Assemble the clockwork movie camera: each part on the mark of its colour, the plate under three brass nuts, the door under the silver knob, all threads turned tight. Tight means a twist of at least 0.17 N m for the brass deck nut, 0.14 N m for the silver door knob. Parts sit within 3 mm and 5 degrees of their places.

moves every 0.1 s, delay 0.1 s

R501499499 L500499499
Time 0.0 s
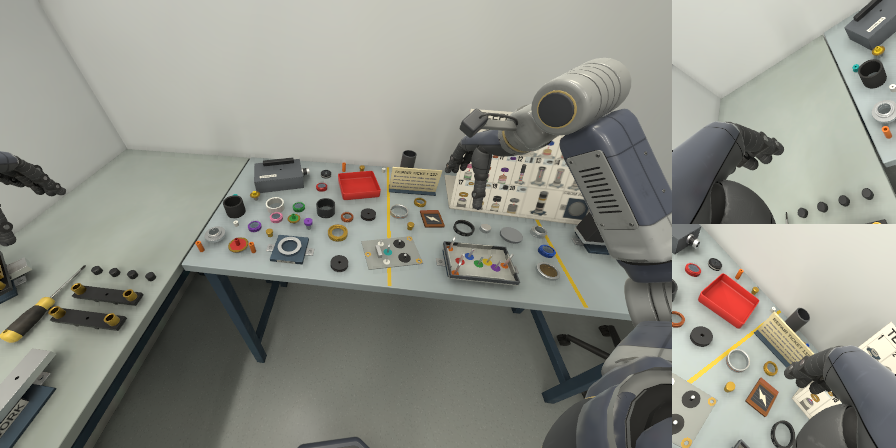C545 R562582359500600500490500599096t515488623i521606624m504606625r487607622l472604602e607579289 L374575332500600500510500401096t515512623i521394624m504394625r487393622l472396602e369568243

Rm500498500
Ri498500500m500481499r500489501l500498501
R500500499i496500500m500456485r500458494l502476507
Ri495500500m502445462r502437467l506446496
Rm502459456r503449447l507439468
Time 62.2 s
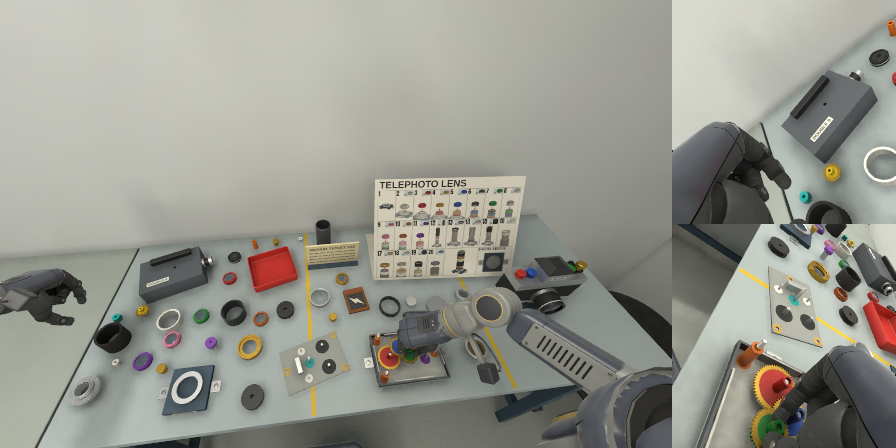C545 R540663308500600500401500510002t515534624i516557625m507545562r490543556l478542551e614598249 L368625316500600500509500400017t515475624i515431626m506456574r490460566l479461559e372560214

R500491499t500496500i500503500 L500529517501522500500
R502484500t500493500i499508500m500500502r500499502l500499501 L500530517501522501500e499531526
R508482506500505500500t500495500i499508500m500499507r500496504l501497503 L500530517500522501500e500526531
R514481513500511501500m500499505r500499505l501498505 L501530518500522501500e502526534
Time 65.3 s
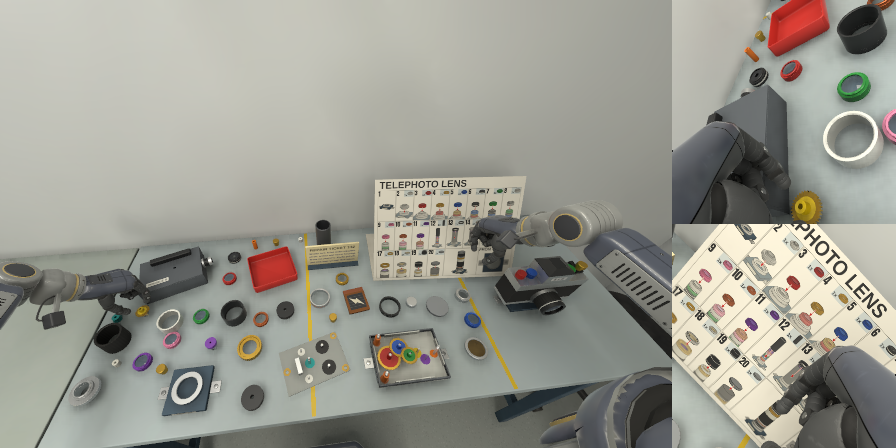C545 R585628351500600500473500596014t515526624i515568625m506544574r490540566l478539559e621580253 L368662338500600500429500430018t515476624i515431626m506456574r490460566l479461559e377589255

L501512500
L501513500
L501507500
hold
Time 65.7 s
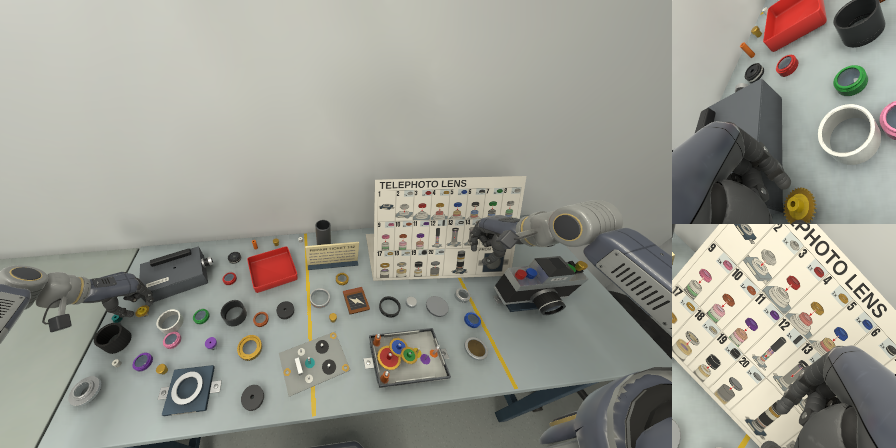C545 R585628351500600500473500596014t515526624i515568625m506544574r490540566l478539559e621580253 L368666338500600500429500430018t515476624i515431626m506456574r490460566l479461559e378592256

hold
hold
Lt500495500i500507500
hold
Lt500495500i500508499
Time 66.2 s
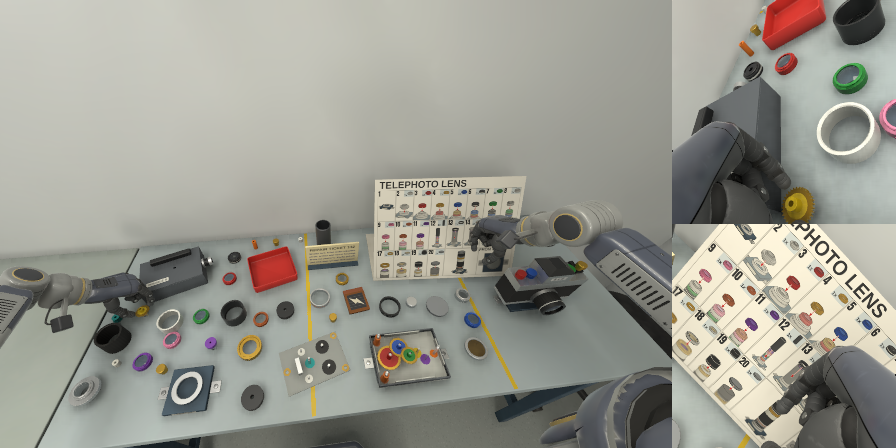C545 R585628351500600500473500596014t515526624i515568625m506544574r490540566l478539559e621580253 L368666338500600500429500430014t515474624i515434626m506456574r490460566l479461559e378592257

Lt500495500i501508499
hold
Lt500496500
Lt500495500i500504500
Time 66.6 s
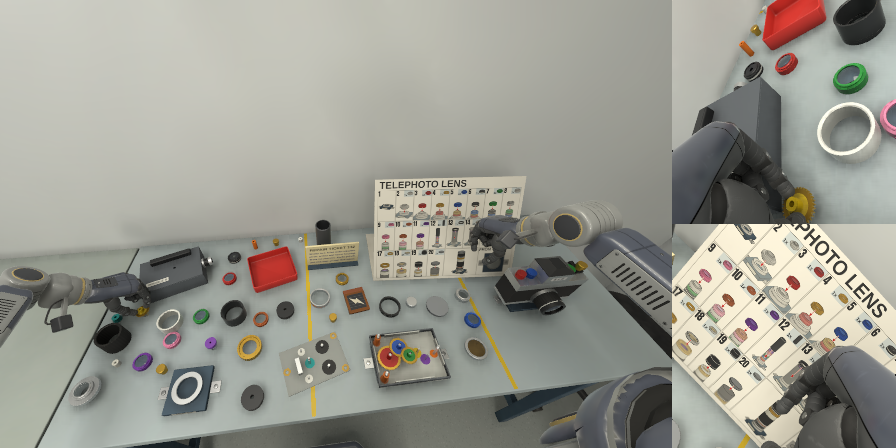C545 R585628351500600500473500596014t515526624i515568625m506544574r490540566l478539559e620580253 L368666338500600500429500430005t515469625i516442625m506456574r490460566l479461559e378592257

Lt501496499i501503499
Lt501492497i501507497m500500498r500500498l500500498
Lt501489496i502511495m500500497r500500497
Li502511496m500500497l501500497
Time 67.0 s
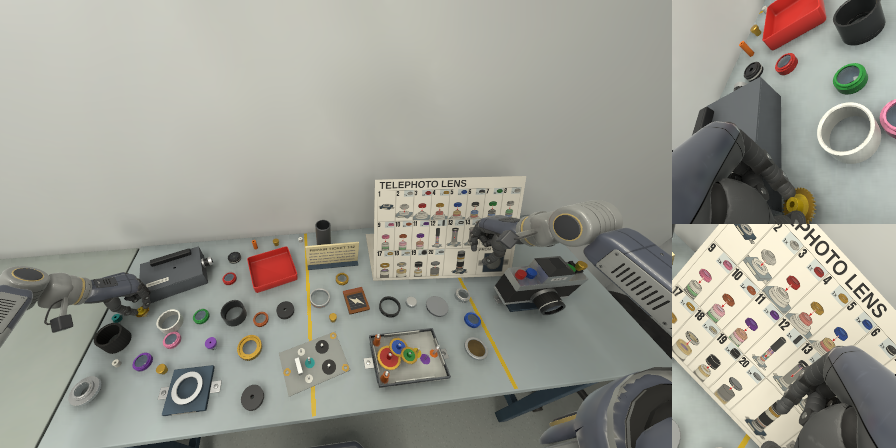C545 R585628351500600500473500596014t515526624i515568625m506544574r490540566l478539559e620580253 L368666338500600500429500430005t515468624i516442625m506456573r490460565l479461558e378592257

Lm500500497r500500497
Lm500500497r500500497l501499498
Lm500500497l500500498
Lm500500497r500500497l500500498
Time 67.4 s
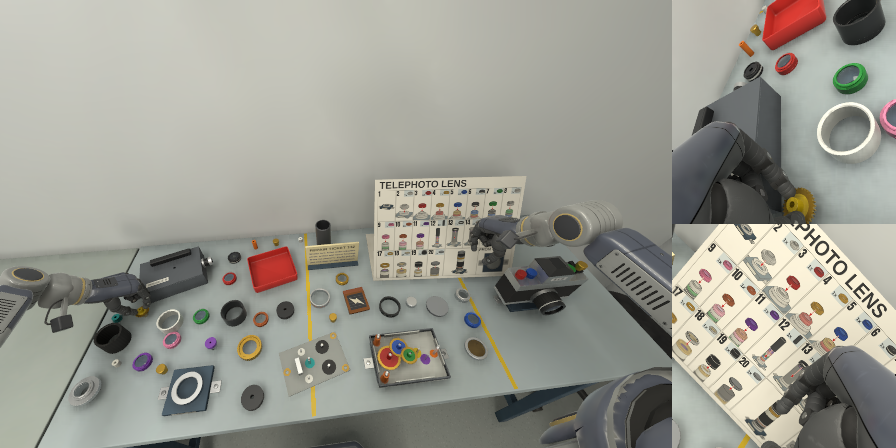C545 R585628351500600500473500596014t515526624i515568625m506544574r490540566l478539559e620580253 L368666338500600500429500430005t515468624i516442625m506456569r490460561l479460555e378592257

hold
Lm500500497r500499497l500499498
hold
Lm500500497r500499498l500499498
L500496499
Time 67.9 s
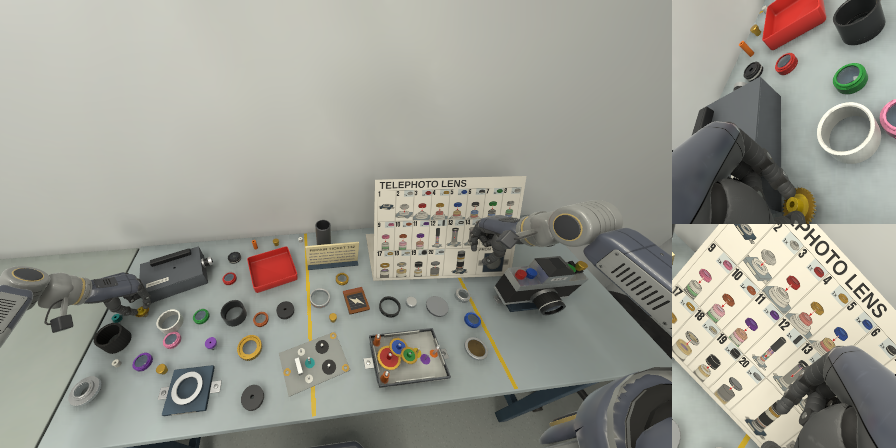C545 R585628351500600500473500596014t515526624i515568625m506544574r490540566l478539559e620580253 L368666338500600500429500430005t515468624i516442625m506456565r490459558l479459552e378592257

L500491499
L504482498m500499498r499499499l500499499
L510472497e491487486
Re501496502 L522466496500499500500e489484480
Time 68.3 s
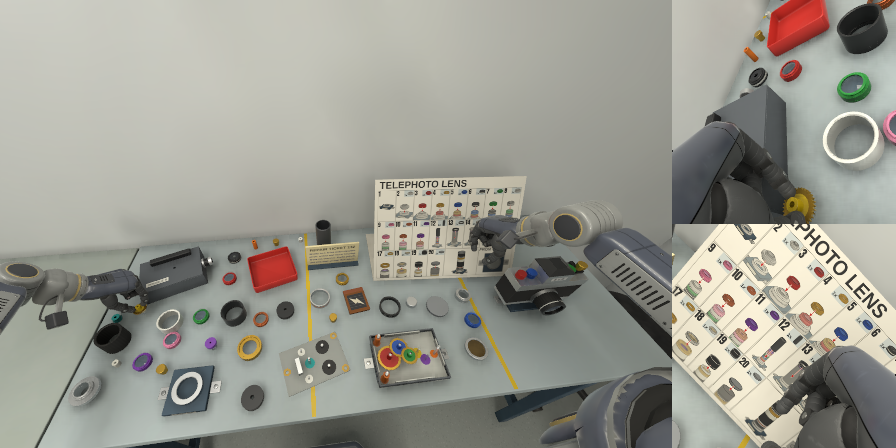C545 R585628351500600500473500596014t515526624i515568625m506544574r490540566l478539559e621580253 L370659338500600500429500430005t515468624i516442625m506455563r490458556l478458551e376588252

L539466494500497500500e490486474
L552470491500496499500e492487474
L558476490500496499500e494488480
L560482490500496500500e495487487
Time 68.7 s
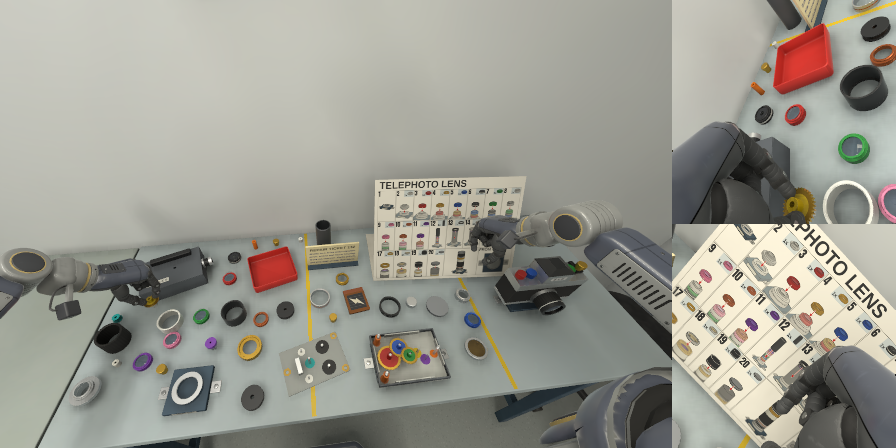C545 R585628351500600500473500596014t515526624i515568625m506544574r490540566l478539559e621579254 L390646335500600500433500426005t515468624i516442625m506455562r490458556l478458551e372582242

L562486491500496500500e496486495
L562489490500496499500e497486502
L562491490500496499500e497484509
L562492490500495499500
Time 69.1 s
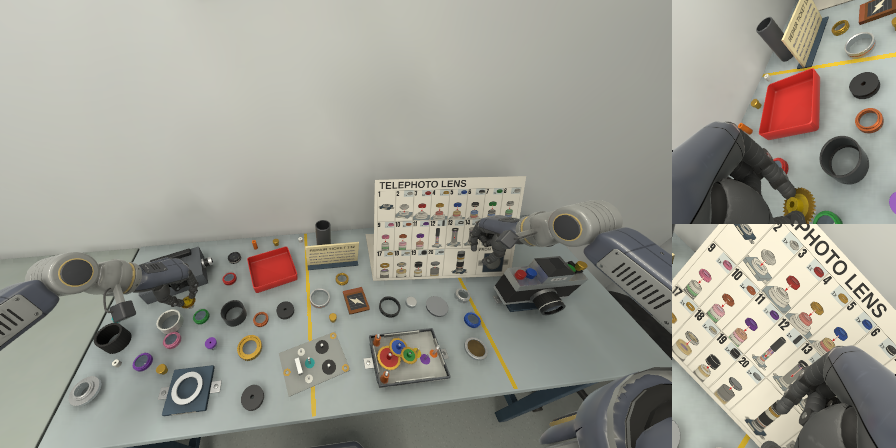C545 R585628351500600500473500596014t515526624i515568625m506544574r490540566l478539559e621579254 L417641331499600500437500422005t515468624i516442625m506455562r490458556l478458551e370575242

L562494490500495499500
L562496489500496499500
L562496489500496499500
L562497490500495499500
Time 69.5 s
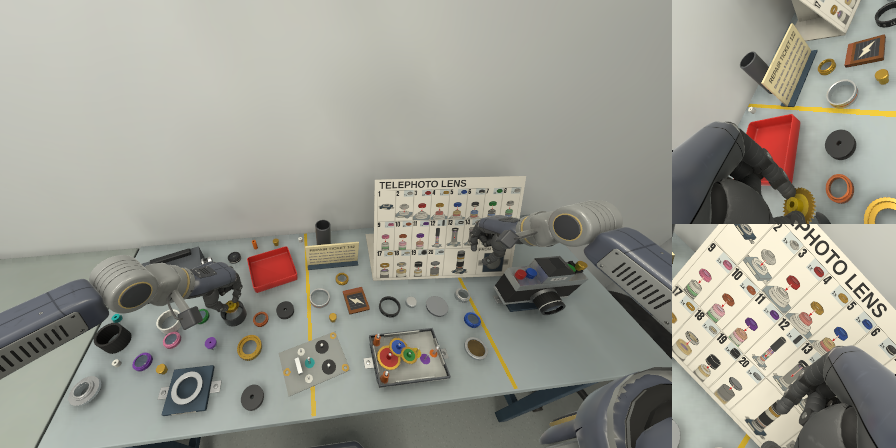C545 R585628351500600500473500596014t515526624i515568625m506544574r490540566l478539559e621579254 L445639326500600500442500419005t515468624i516442625m506455562r490458556l478458551e372575253

L561498491500495500500
L561500490500495500500e528529546
L561500490500495500500e535528548
L561501490500495500500e543527549
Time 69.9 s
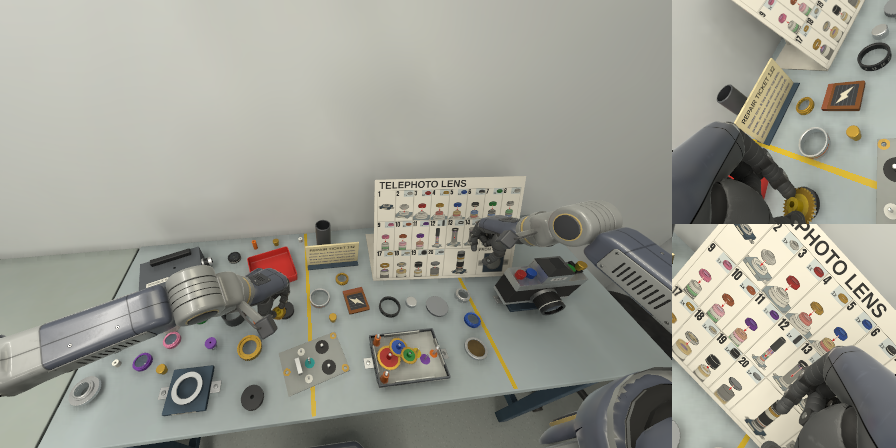C545 R585628351500600500473500596014t515526624i515568625m506544574r490540566l478539559e621579254 L469639322500600500447500415005t515468624i516442625m506455562r490458556l478458551e380584268

L561502490500495499500e550523547
L561503490500496499500e555520542
L561504489500496500500e561517537
R499499499 L561505489501496500500e565513532
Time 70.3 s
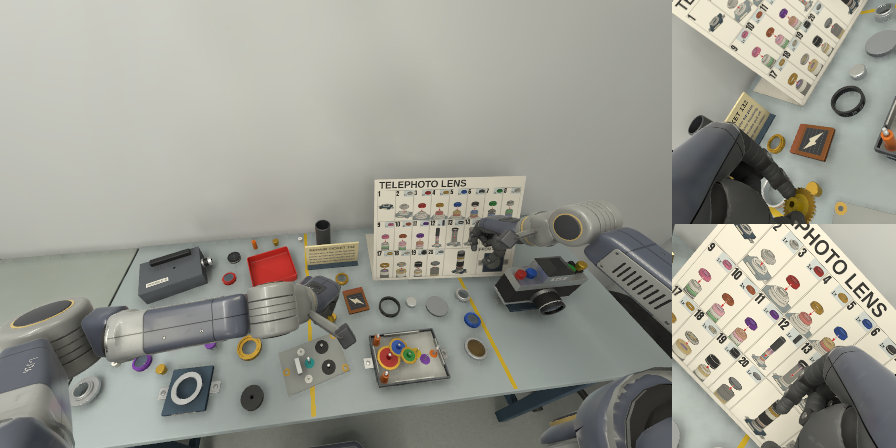C545 R585628351500600500473500596014t515526624i515568625m506544574r490540566l478539559e620579253 L499641318500600499454499411005t515468624i516442625m506455562r490458556l478458551e408597292

L561506489501496500500e566510525
L561507489500496499500e567507518
L560509489500496499500e566504511
L557511489501496500500e562502504
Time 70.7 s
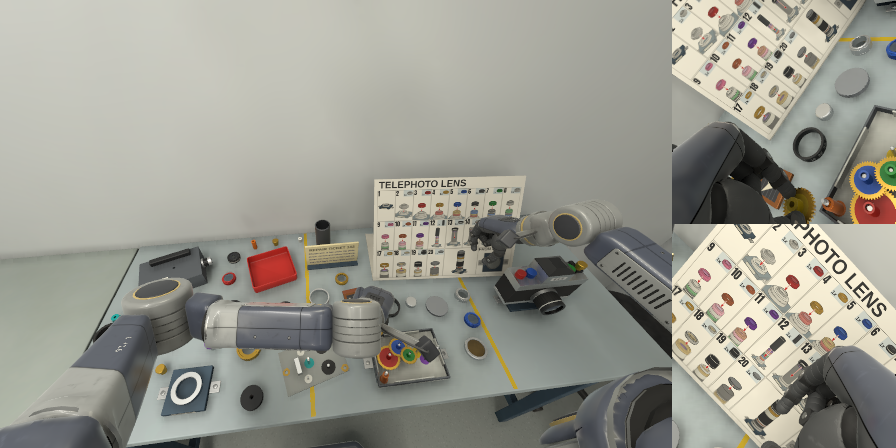C545 R584627351500600500473500596014t515526624i515568625m506544574r490540566l478539559e620579253 L526644313500600499460499408005t515468624i516442625m506455562r490458556l478458551e437599300

L551512490501497500500e556500499
L541514491500498499500e543500496
L528515494500498499500
L515512497
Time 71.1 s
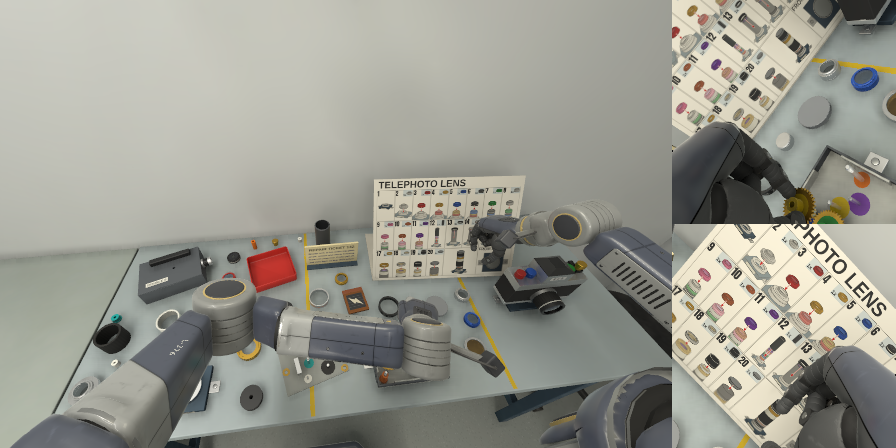C545 R584628351500600500473500596014t515526624i515568625m506544574r490540566l478539559e620579254 L544651310499600499465499407005t515468624i516442625m506455562r490458556l478458551e457600298

L504506499501500499500
hold
L499499498
hold
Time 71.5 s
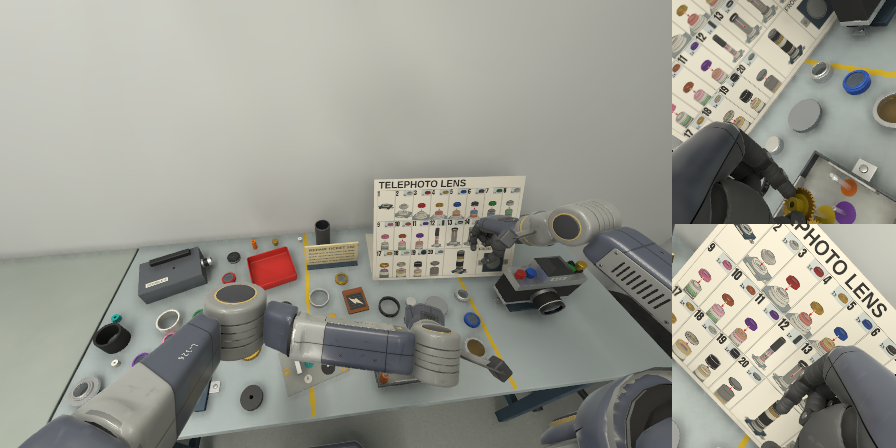C545 R584628351500600500473500596014t515526624i515568625m506544574r490540566l478539559e620579254 L546652310500600500465500406005t515468624i516442625m506455562r490458556l478458551e458601298

L499500499
L498502501
L498504501
L498505500
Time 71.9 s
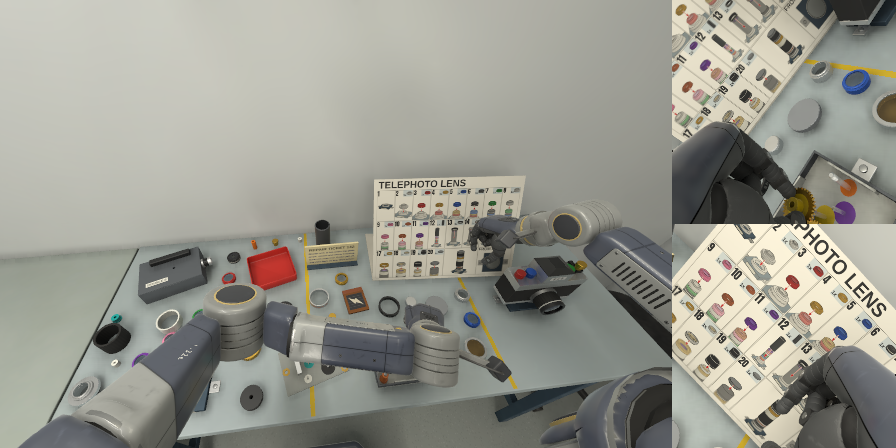C545 R584628351500600500473500596014t515526624i515568625m506544574r490540566l478539559e620579254 L546653310500600500465500406005t515468624i516442625m506455562r490458556l478458551e458601298

L499505499
L499505499
L499505499
L499505499
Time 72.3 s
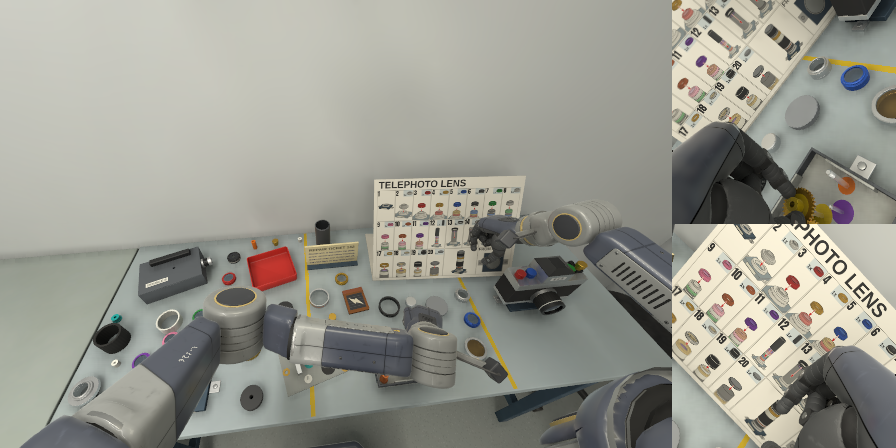C545 R584628351500600500473500596014t515526624i515568625m506544574r490540566l478539559e620579254 L546655311500600500465500407005t515468624i516442625m506455562r490458556l478458551e458602297

L499505498
L499505498
L500505498
L500505498
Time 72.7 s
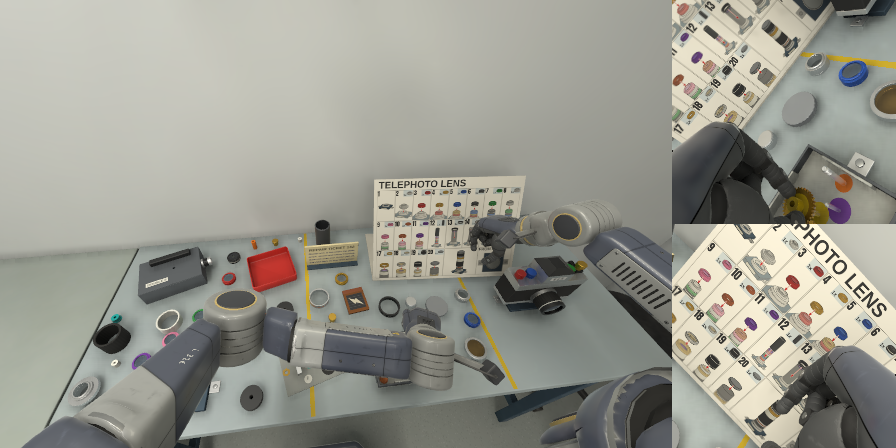C545 R584628351500600500473500596014t515526624i515568625m506544574r490540566l478539559e620579254 L546658310500600500465500406005t515468624i516442625m506455562r490458556l478458551e458603296

L499505498
L499505499
L499505499
L499505498
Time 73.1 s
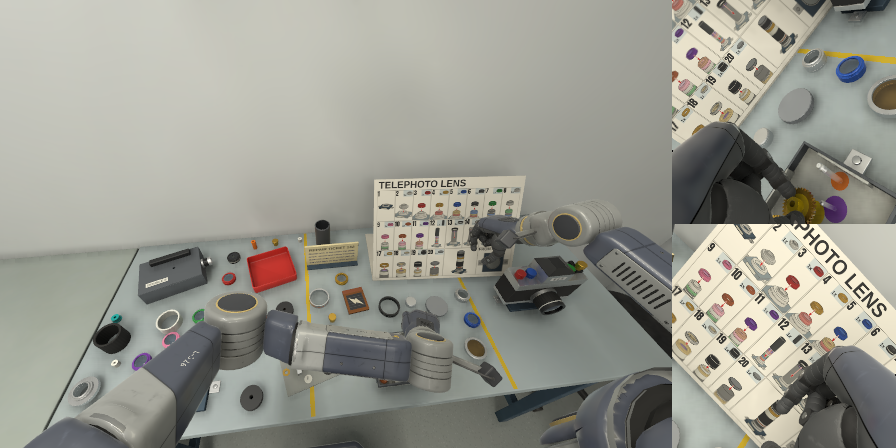C545 R584628351500600500473500596014t515526624i515568625m506544574r490540566l478539559e620579254 L546660311500600500465500406005t514468624i516442625m506455562r490458556l478458551e458604296

L499506498
L500503498
hold
hold
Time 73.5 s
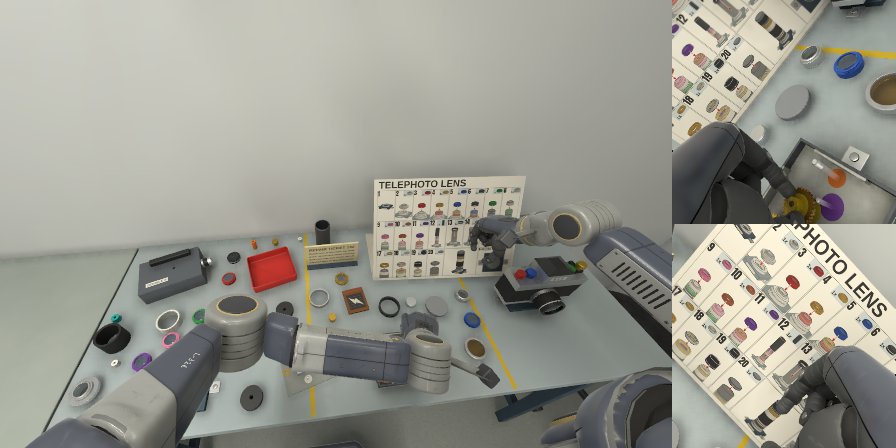C545 R584628351500600500473500596014t515526624i515568625m506544574r490540566l478539559e620579253 L546662310500600500465500406005t514468624i516441626m506455562r490458556l478458551e458605295

Rt500498500i500501500 Lr500499499
Rt500490500i500509500 Lt502491498i501510497m500501502r500499500l500500501
Rt500489500i500510500 Lt502498499i500502498m500500502r500500503l501502504
Lt501504500i499494500m500503507r500502508l501503507
Lt501506500i499492500m500501510r500502505l500502504
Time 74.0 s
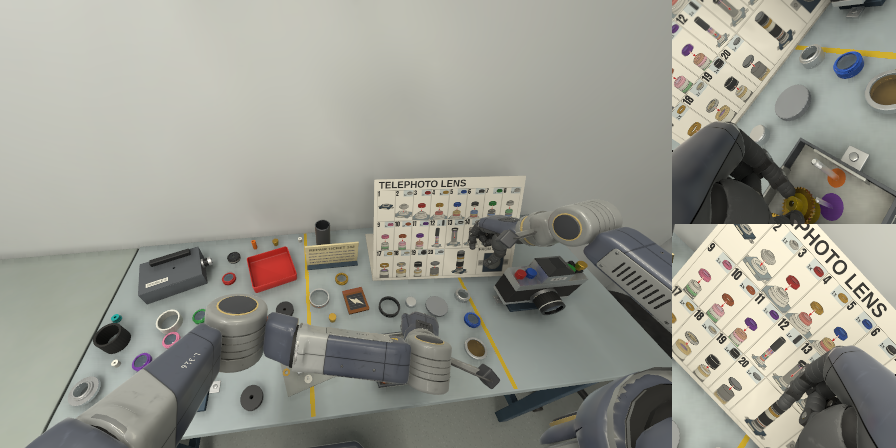C545 R584628351500600500473500596028t515517624i515576625m506544574r490540566l478539559e620579254 L546662310500600500465500406005t514468624i516440625m506455564r490458558l478459553e458605295

Lt500507501i499491501l500500502
Lt500504500i500496500r500500502l501500502
Lt500501500i500499500m500500502l501501503
hold
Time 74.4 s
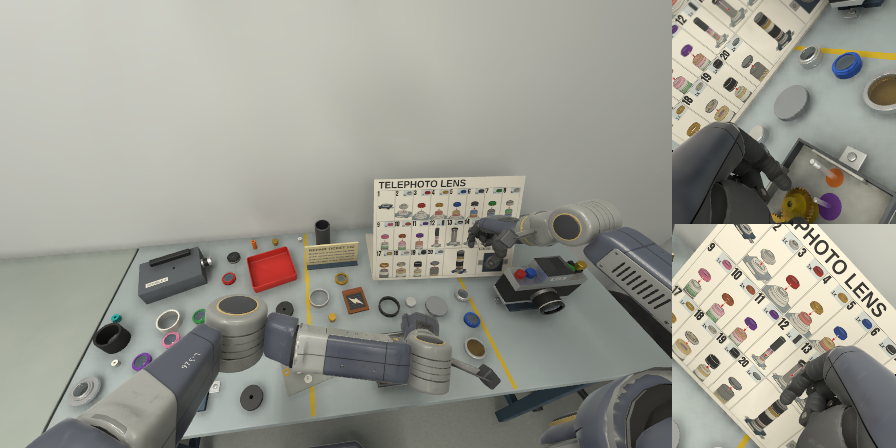C545 R584628351500600500473500596031t515515624i515578625m506544574r490540566l478539559e620579254 L546662310500600500464500407015t515474624i515432626m507457573r490459563l479461557e458605295

L499499500r500500502l500500502
L499498500
L499494499e501495503
L499487499e501492505
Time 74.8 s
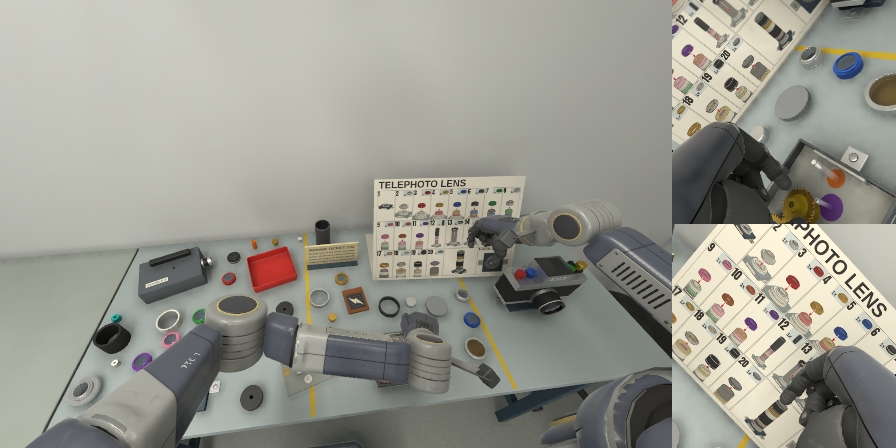C545 R584628351500600500473500596031t515515624i515578625m506544574r490540566l478539559e620579254 L546662311500600500464500407014t515474624i515432626m507457574r490459565l478461560e458605295

L491482500500499500500
L477480501
L461481504500498500500
L447482505500497500500e453500503
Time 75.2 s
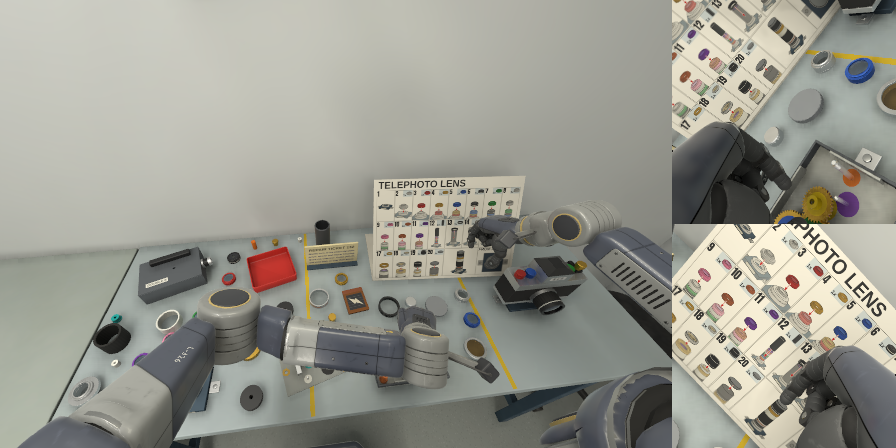C545 R584628351500600500473500596031t515515624i515578625m506544574r490540566l478539559e620579254 L539654311500600500466500406014t515474624i515432626m507457574r490459566l478461560e448603298

R490500497500499500500 L440484506500497500500e445499500
R479502494500498500500 L438486507500497500500e443498494
R464505490500497500500 L438487506499497501500e443497488
R450507487500497499500 L438487506500497501500e443494484
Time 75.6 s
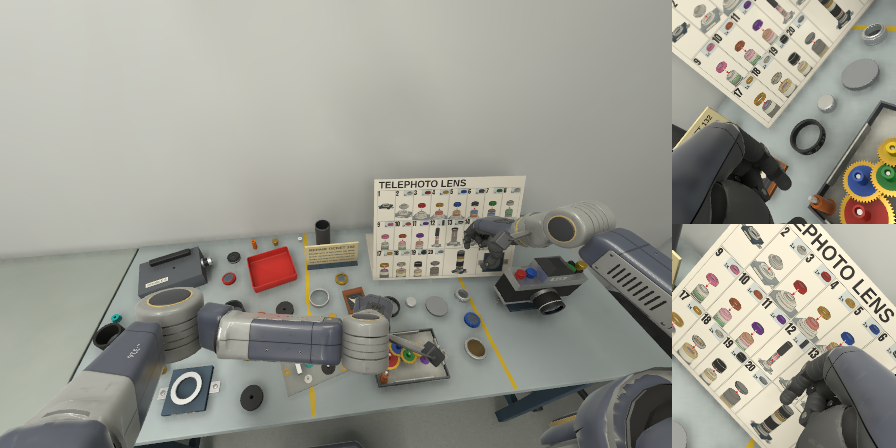C545 R578629350500600500471500596031t515515624i515578625m506544574r490540566l478539559e620580255 L514648315501600500470500405014t515474624i515432626m507457574r490459566l478461560e423602295

R442508486500496500500 L438488506500497501500e442491479
R440508486500496500500 L437489507499497500500e443488473
R441508485500496500500 L437489507500497500500e446485467
R441509485500496500500 L438490506500496501500e448482463
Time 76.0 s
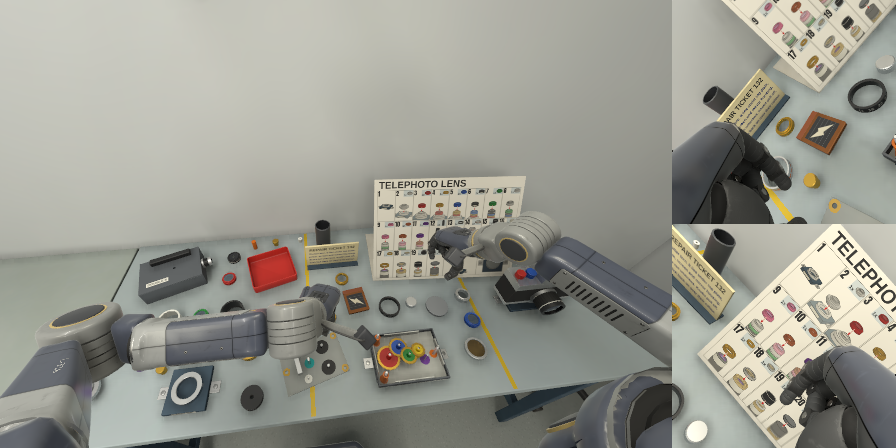C545 R553632345500600500466500594031t515515624i515578625m506544574r490540566l478539559e617584265 L487642318501600500475500403014t515474624i515432626m507457574r490459566l478461560e398597283

R441509485500496500500 L438490506500496501500e453479458
R441509486501495500500 L438490507500497500500e457477453
R442509486501495500500 L438490507500497500500e463476451
R442509485500496500500 L438490507500496500500e470474451
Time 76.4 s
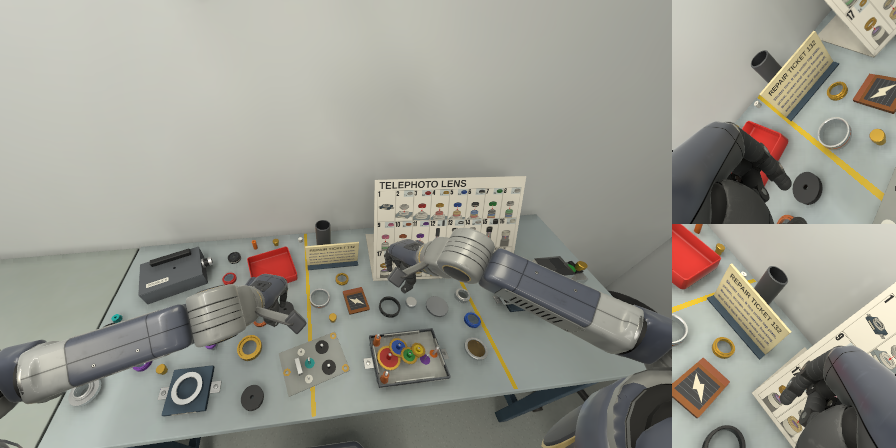C545 R527637339500600500459500591031t515515624i515578625m506544574r490540566l478539559e607592281 L460638322500600500480500402014t515474624i515432626m507457574r490459566l478461560e379588263

R441509485500496500500 L438490507500496500500
R442510486500496500500 L437490506500497500500
R442510486500496500500 L438490506500497500500
R442510486500496501500e452512529 L439490507500496500500e492474467
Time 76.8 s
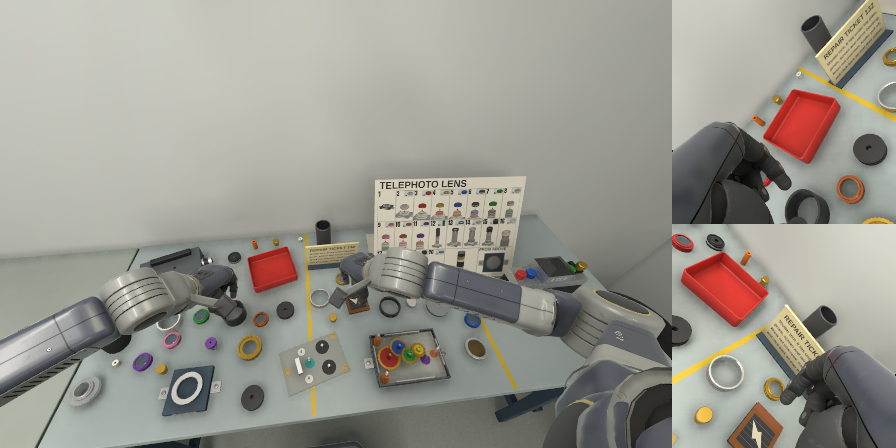C545 R502641333501600500454500589031t515515624i515578625m506544574r490540566l478539559e589600297 L432634325500600500485500401014t515474624i515432626m507457574r490459566l478461560e371577242

R443510486500495501500e450508525 L439491507500497501500
R443510486501495500500e448507521 L439491507500497501500
R443511485500496500500e446505517 L443491506500497500500
R442511485500496501500e446503512 L448492505500497500500
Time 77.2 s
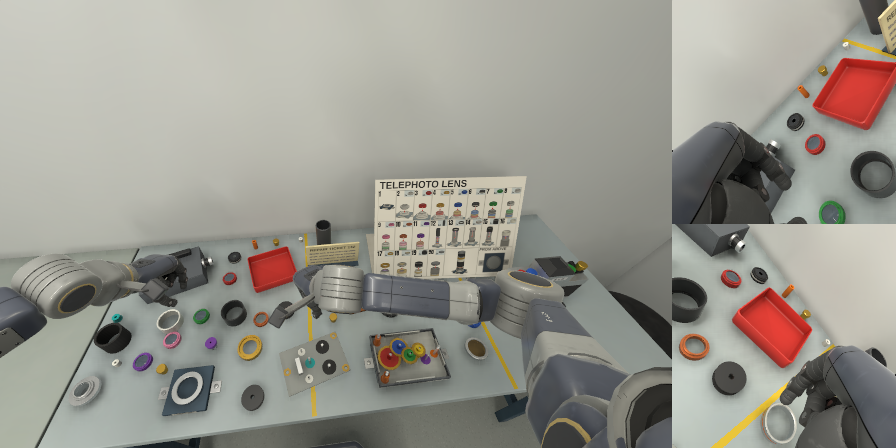C545 R476646327501600500448500585031t515515624i515578625m506544574r490540566l478539559e565602307 L405630329500600500490500401014t515474624i515432626m507457574r490459566l478461560e369567231

R443511485501495501500e446501508 L457493504500498500500
R443512485501495501500e446499504 L468495503500498500500
R443512486500496501500e446497500 L482497501
R444513486500496501500e446495496 L494498500
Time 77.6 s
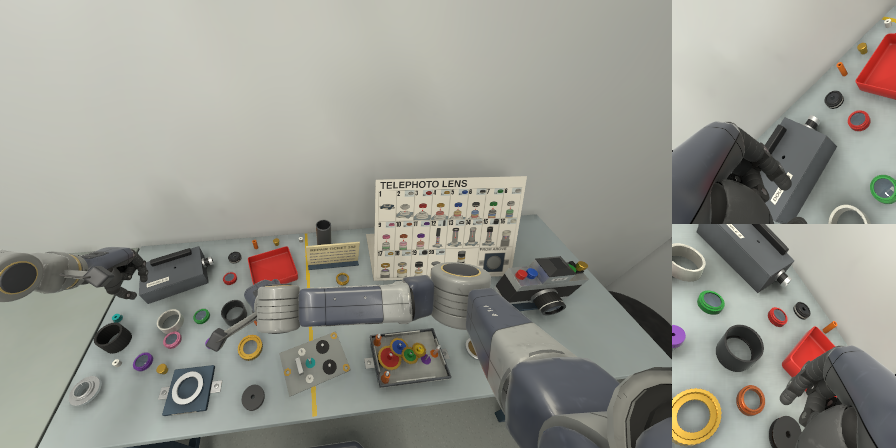C545 R454651322501600500443500582031t515515624i515578625m506544574r490540566l478539559e548603309 L389628331501600500493500400014t515474624i515432626m507457574r490459566l478461560e370566229

R448513487501496501500
R452513488501496501500
R462514491500497501500
R474513494500498501500
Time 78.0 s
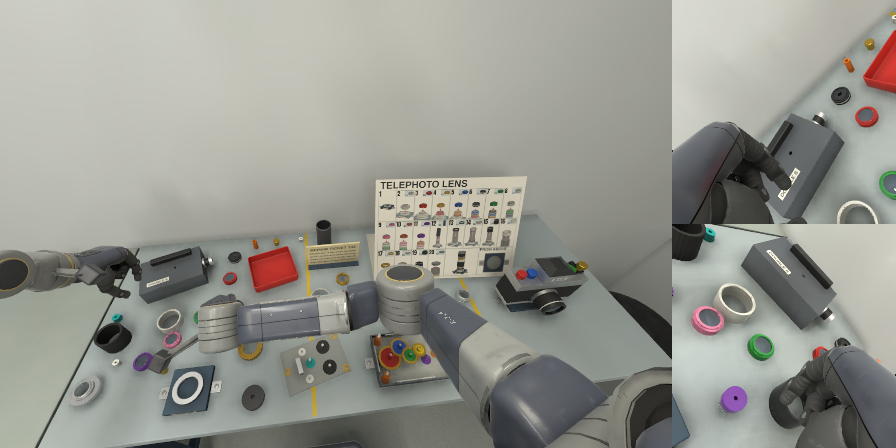C545 R428658316501600500438501578031t515515624i515578625m506544574r490540566l478539559e521601304 L387628331500600500493500400014t515474624i515432626m507457574r490459566l478461560e370566229

R486509497
R495503498
hold
hold
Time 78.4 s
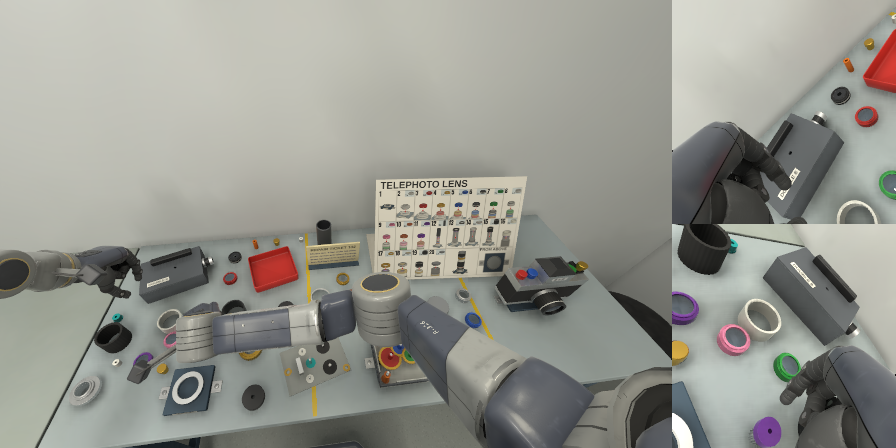C545 R422662315501600500437500578031t515515624i515578625m506544574r490540566l478539559e517601302 L387628331500600500493500400014t515474624i515432626m507457574r490459566l478461560e370566229

hold
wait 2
R502499500
hold
R502499500
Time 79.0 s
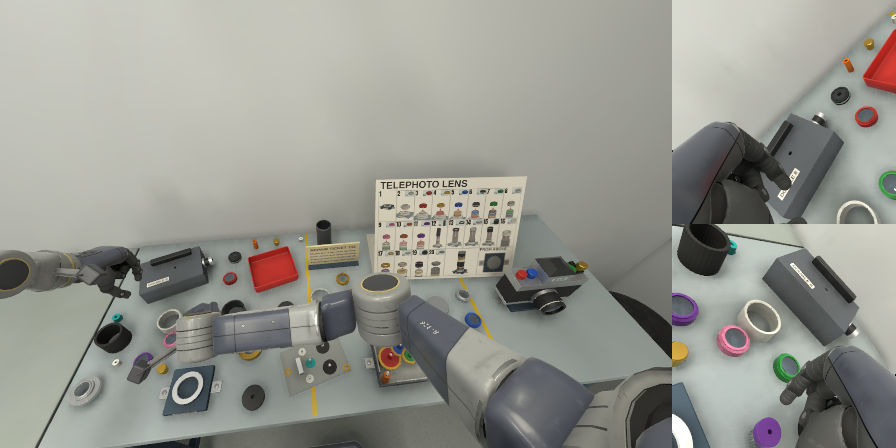C545 R422662315500600500437500578031t515515624i515578625m506544574r490540566l478539559e518601302 L387628331500600500493500400014t515474624i515432626m507457574r490459566l478461560e370566229

hold
hold
R501509500t500506500i500495500e498500499
R501518500e498503496
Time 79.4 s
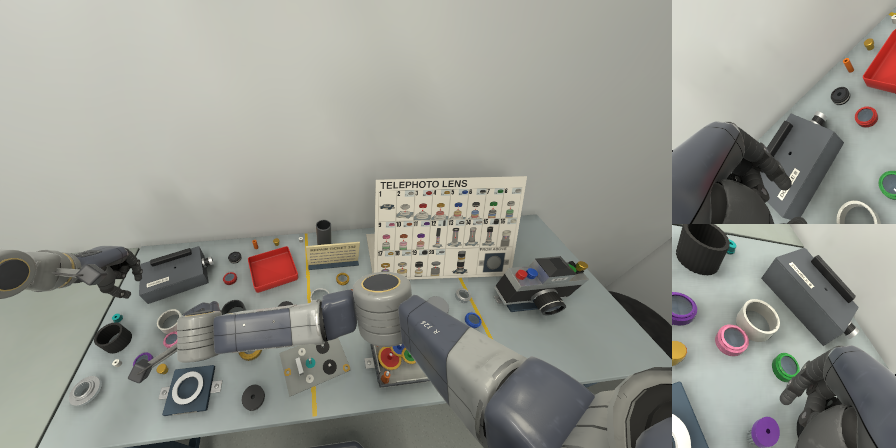C545 R422662316500600500437500578030t515515624i515578625m506544574r490540566l478539559e518601302 L387628331500600500493500400014t515474624i515432626m507457574r490459566l478461560e370566229

R502514500i500495500e499503497
Rt500504500i500495500
Rt500503500i500495500
Rt500503500i500495500
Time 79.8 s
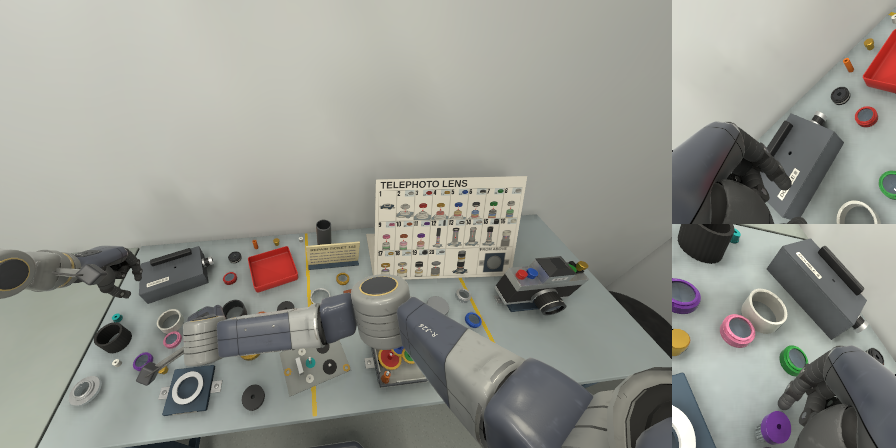C545 R422667316500600500437500578020t515522624i515570626m506544574r490540566l478539559e517601302 L387627331500600500493500400014t515474624i515432626m507457574r490459566l478461560e370566229

Rt500504500i500495500
Ri500495500
Rt500504500i500495500
Rt500504500i500495500
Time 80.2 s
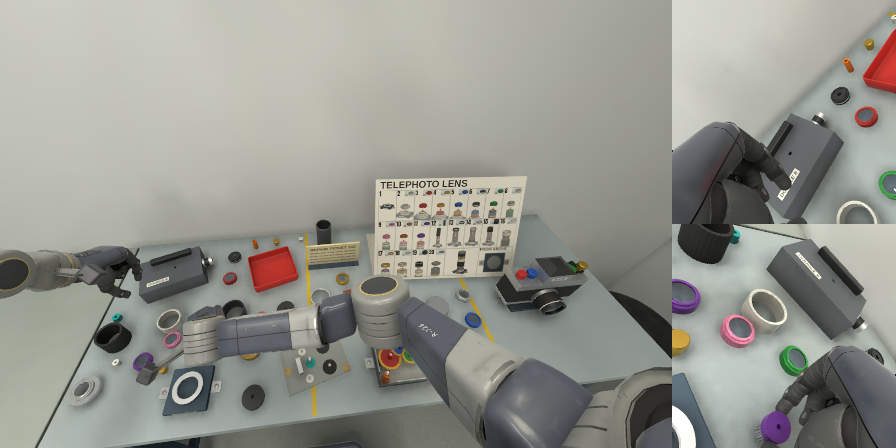C545 R422667316500600500437500578013t515526624i516565626m506544574r490540566l478539559e517601302 L387627331500600500493500400014t515474624i515432626m507457574r490459566l478461560e370566229

Rt500504500i500494500
Rt500504499i500494498
Rt500509497i501490496m500500497r500500497l501501498
Rt501514496i502486495
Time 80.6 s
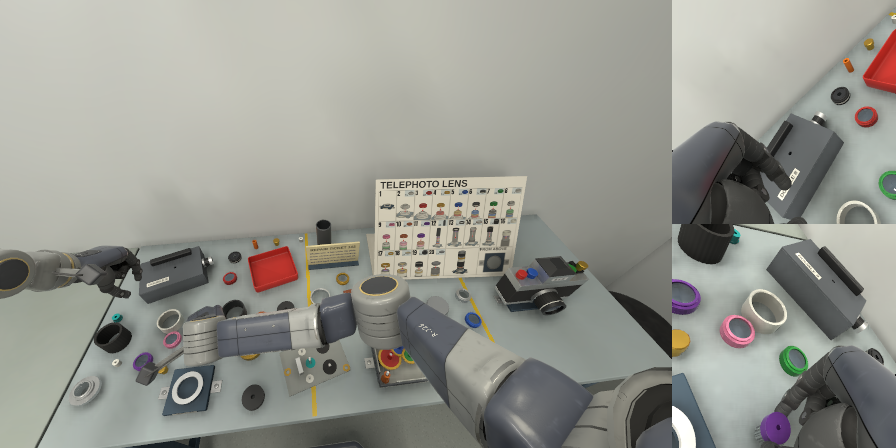C545 R422667316500600500437500578012t515526624i515562625m506544574r490540565l478539559e517601302 L387627331500600500493500400014t515474624i515432626m507457574r490459566l478461560e370566229

R501498499t501515496i502488496m500500497r500500497l501501497
R501493499i502487496m500500497r500500497
R501487499m500500497r500500497l500500498
R501477499m500500497r500500497l500500498
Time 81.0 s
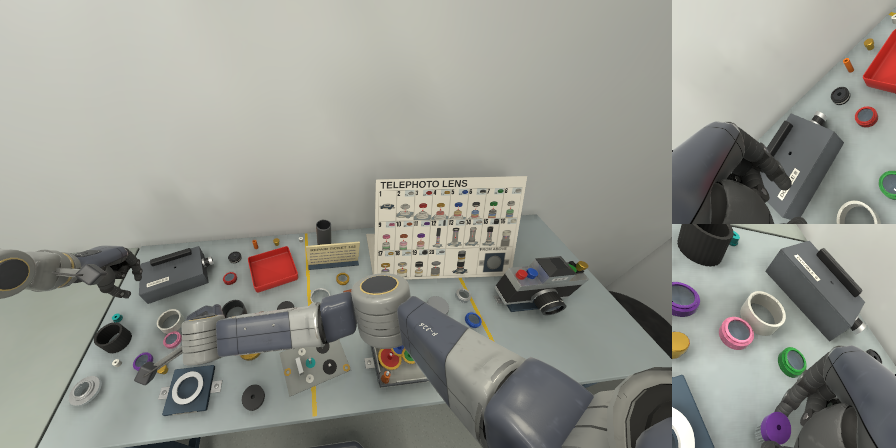C545 R422664316500600500437500578011t515527624i515562625m506544569r490540561l479540556e518601302 L387628331500600500493500400014t515474624i515432626m507457574r490459566l478461560e370566229

R501469500
R501466500m500500497r500501497l500501498
R501469499500499500500e499487507
R501481498e499490505
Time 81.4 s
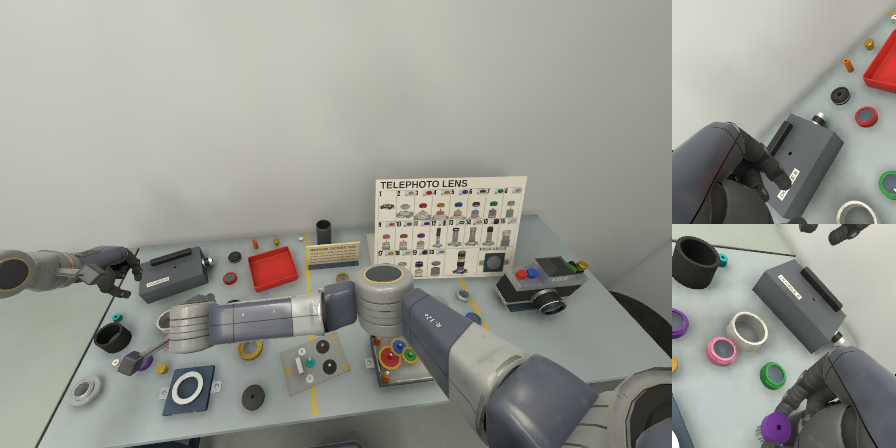C545 R422651316500600500437500577011t515527624i515562625m506544566r490541558l478541553e518596305 L387628331500600500493500400014t515474624i515432626m507457574r490459566l478461560e370566229

Rm500500497r500501498l500501498 L501499499
hold
hold
Rm500501499r499501499 B500500499
B497503492
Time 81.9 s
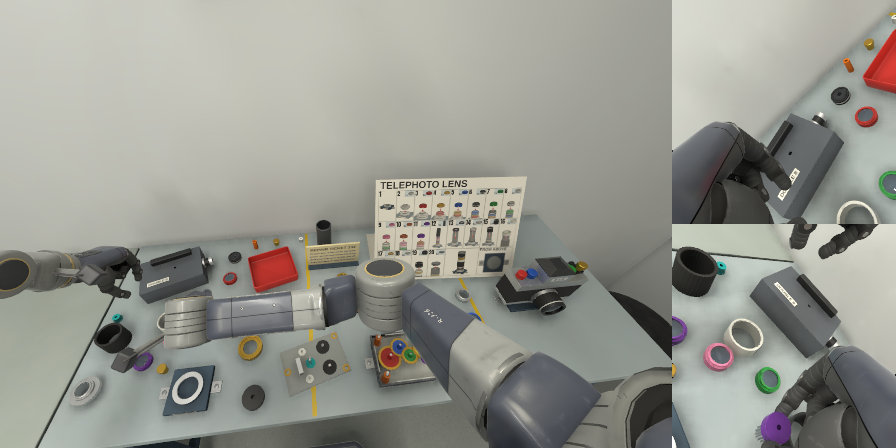C545 R422650316500600500436500577011t515527624i515562625m506544563r490542556l478542551e518596306 L387628331500600500493500400014t515474624i515432626m507457574r490459566l478461560e370566229

B491508479
B485514464
B481519451
B477523441
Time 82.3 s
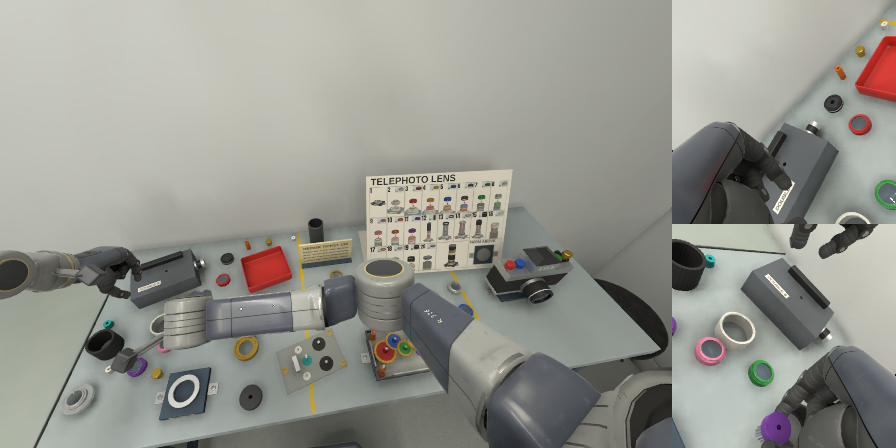C545 R422650315500600500436500577011t515527624i515562625m506545563r490543556l478542551e518595303 L387628330500600499493500400014t515474624i515432626m507457574r490459566l478461560e368566229

B474526434
B473528430
B473528430
B475526434
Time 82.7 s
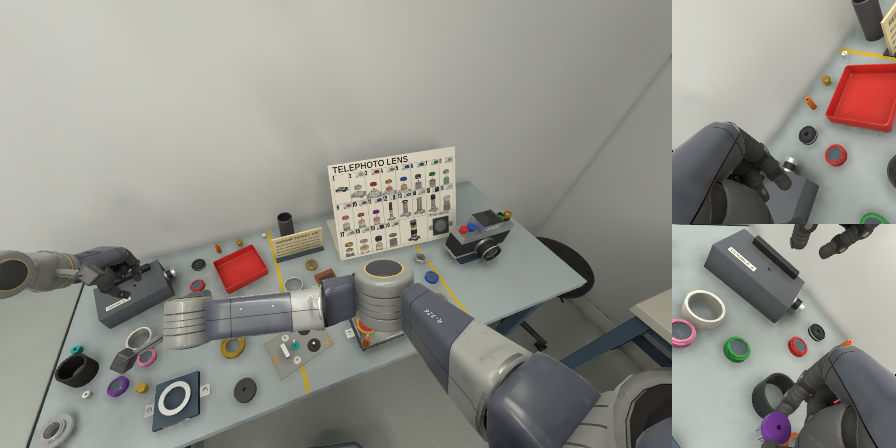C545 R422650316500600500436500577011t515527624i515562625m506545563r490543556l478542551e519596304 L387628331500600500493500400014t515474624i515432626m507457574r490459566l478461560e368566231

B477523440
B481519450
B486514463
R502499500 B491508477
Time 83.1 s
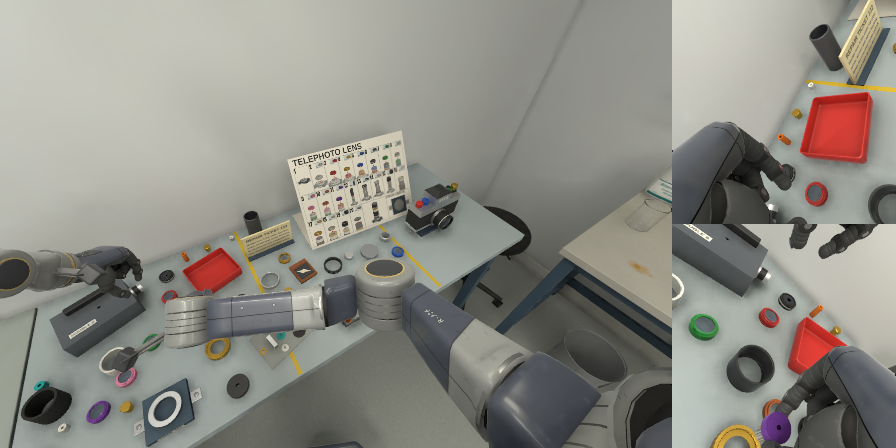C545 R422650316500600500436500577011t515527624i515562625m506545563r490543556l478542551e519596306 L387628332500600500493500400014t515474624i515432626m507457574r490459566l478461560e370566231

hold
hold
hold
hold
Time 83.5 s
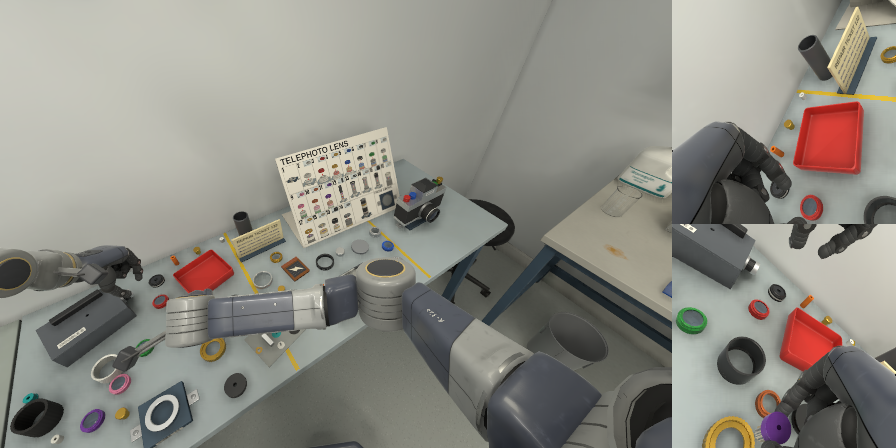C545 R422650316500600500436500577011t515527624i515562625m506545563r490543556l478542551e518596306 L387628331500600499493499400014t515474624i515432626m507457574r490459566l478461560e370566229

hold
R502499499
R513498504500502500500
R528498510500505500500
